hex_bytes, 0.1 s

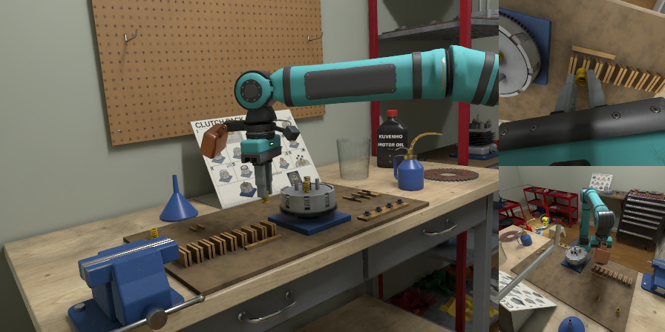R 16 233 913, 0 100 0, -47 0 -88, 17. Camera 361, -1 19 98, 100 8 0

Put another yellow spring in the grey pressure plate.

84E6F379A8067F9758FF5
